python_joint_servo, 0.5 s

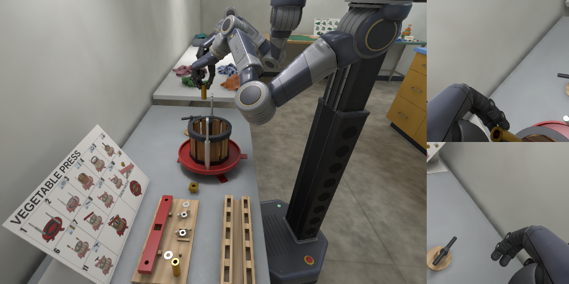R joints 106 48 -58 109 69 -92 -23, 341 -461 362, 0 0 -100, 99 12 0, 46, tips 15 16 124, 24 77 125, 7 77 125, -10 40 66, -22 39 60. L joints -8 57 -62 96 25 -94 49, 414 -141 355, 0 0 -100, -87 50 0, 12, tips 15 -32 124, 24 -57 126, 6 -60 125, -10 -42 56, -22 -42 51. Torso joints 711. Base. Camera 548 718 666, -17 -82 -55, -98 19 1
right.servo_j([1.854, 0.844, -1.020, 1.906, 1.203, -1.613, -0.402])
right.gripper.move(0.046)
right.move_thumb(0.015, 0.016, 0.124)
right.move_index(0.024, 0.077, 0.125)
right.move_middle(0.007, 0.077, 0.125)
right.move_ring(-0.010, 0.040, 0.066)
right.move_little(-0.022, 0.039, 0.060)
left.servo_j([-0.138, 0.992, -1.091, 1.680, 0.440, -1.639, 0.862])
left.gripper.move(0.012)
left.move_thumb(0.015, -0.032, 0.124)
left.move_index(0.024, -0.057, 0.126)
left.move_middle(0.006, -0.060, 0.125)
left.move_ring(-0.010, -0.042, 0.056)
left.move_little(-0.022, -0.042, 0.051)
torso.move(0.711)
base.move(0.000, 0.000, 0.000)

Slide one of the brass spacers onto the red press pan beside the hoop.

right.servo_j([1.853, 0.844, -1.021, 1.908, 1.203, -1.613, -0.399])
right.move_little(-0.021, 0.039, 0.060)
left.servo_j([-0.387, 1.086, -1.060, 1.561, 0.430, -1.700, 0.998])
left.gripper.move(0.000)
left.move_thumb(0.016, -0.046, 0.120)
left.move_index(0.022, -0.050, 0.124)
left.move_middle(0.006, -0.054, 0.122)
left.move_ring(-0.011, -0.042, 0.056)
